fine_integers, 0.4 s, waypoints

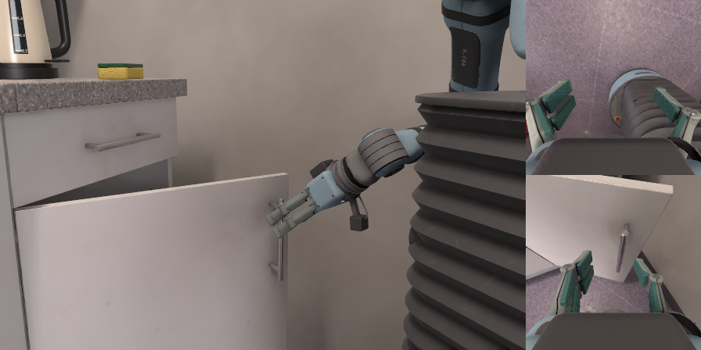R 198 -446 618, 28 -73 -63, -93 -36 0, 68. L 357 212 603, 0 0 -100, 0 -100 0, 120. Camera 624 305 884, -43 -88 -21, -90 44 0
19826,-44610,61760,20305,-13928,9684,6760,35665,21222,60272,-31414,1,-10,12000

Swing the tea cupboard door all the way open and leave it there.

28656,-41611,65662,23972,-10858,10102,7869,35673,21194,60284,-31414,1,-15,12000
